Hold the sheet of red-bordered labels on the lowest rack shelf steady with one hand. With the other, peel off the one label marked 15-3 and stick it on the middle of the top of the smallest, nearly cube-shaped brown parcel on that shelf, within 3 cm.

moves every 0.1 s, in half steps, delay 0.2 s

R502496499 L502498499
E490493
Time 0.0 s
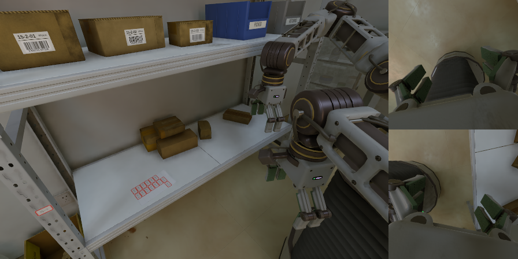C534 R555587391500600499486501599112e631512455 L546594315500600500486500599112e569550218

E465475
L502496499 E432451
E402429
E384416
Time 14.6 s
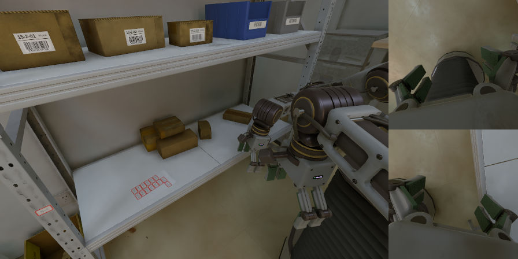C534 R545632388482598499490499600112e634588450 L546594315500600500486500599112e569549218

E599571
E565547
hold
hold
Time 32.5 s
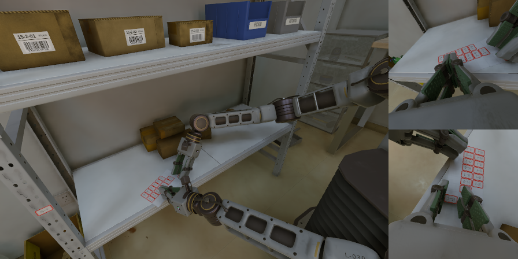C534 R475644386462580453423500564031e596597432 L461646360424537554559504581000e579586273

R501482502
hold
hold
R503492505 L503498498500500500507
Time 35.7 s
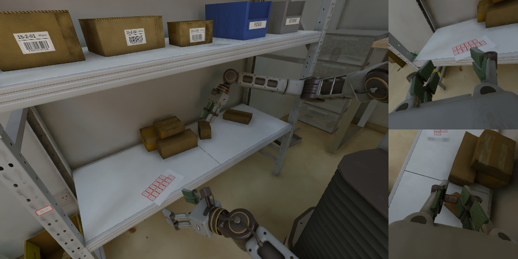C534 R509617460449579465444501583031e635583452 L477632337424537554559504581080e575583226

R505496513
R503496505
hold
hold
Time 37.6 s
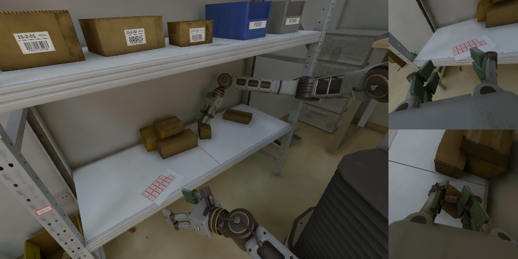C534 R504627468449579466445501584031e628582453 L477632337424538554559504581080e575583226

hold
hold
R502500499500500500510
R502496499
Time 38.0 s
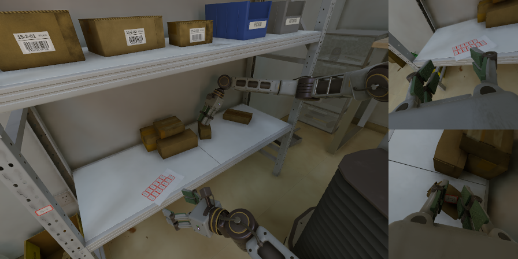C534 R503628468448579466446500584031e628582453 L477632337424537554559504581080e575583226

R502488499
R501482497500500500477
R496480493
R492486491
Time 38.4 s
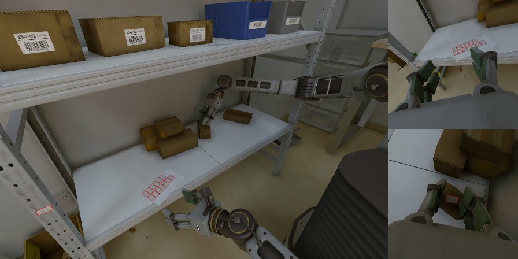C534 R503627468448579466446501584041e628582453 L477632337424538554559504581080e575583226

hold
hold
hold
R502496499500500500484
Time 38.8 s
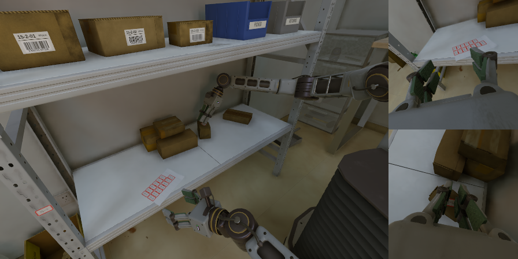C534 R502625467449579466445500584016e627581453 L477632337424538554559504581080e575583226

hold
hold
hold
R503498498
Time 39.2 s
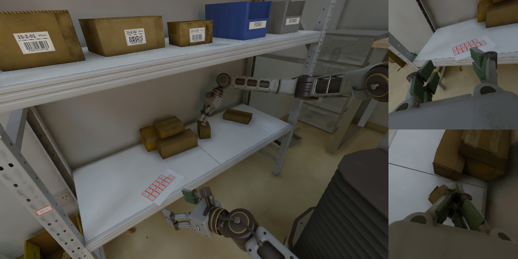C534 R502625467449579466445501584000e627581453 L477632337424537554559504581080e575583226

R503506498
R501512497
R501514497
R502510499
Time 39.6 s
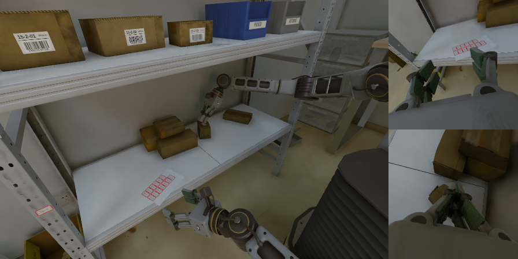C534 R502627467449579466445501584000e627582453 L477632337424537554559504581080e575583226

hold
hold
hold
R503492498500500500510
R505478497500500500514
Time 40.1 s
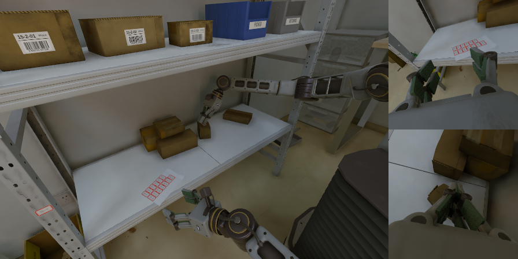C534 R502628467448579466445500584000e626582452 L477632337424537554559504581080e575583226

R508464490
R514456480500500500533
R530460457
R546466436500500500540
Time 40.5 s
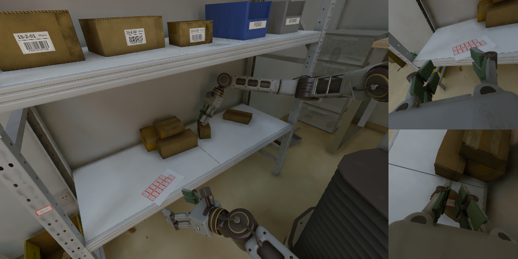C534 R503622465449579466446501584029e629582453 L477632337424537554559504581080e575583226

R551470429500500500525
R548474432500500500514e550518490
R534480452
R521486469
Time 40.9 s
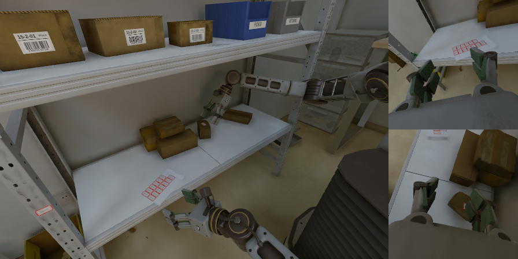C534 R513616452448579467446500584080e640586451 L477632337424537554559504581080e575583226

R510492485
hold
hold
hold
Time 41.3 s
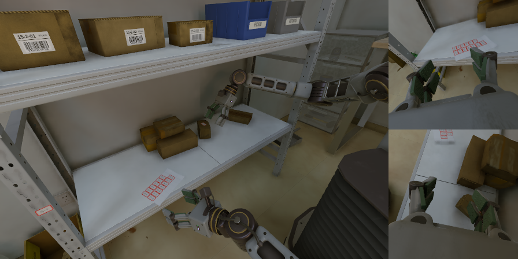C534 R516615448448579467446500584080e643587450 L477632337424537554559504581080e575583226

hold
hold
hold
hold
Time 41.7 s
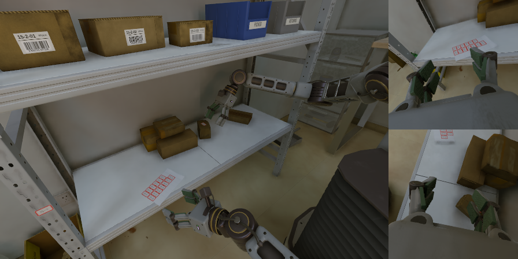C534 R516615448449579466446501584080e643587450 L477632337424537554559504581080e575583226

hold
hold
hold
hold
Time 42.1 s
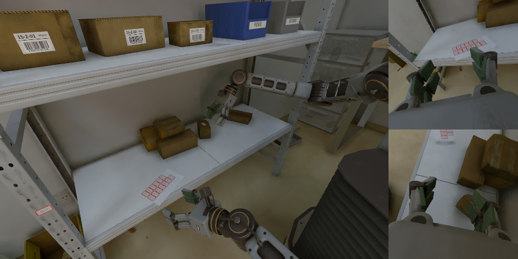C534 R516615448449579466446501584080e643587450 L477632337424537554559504581080e575583226

done
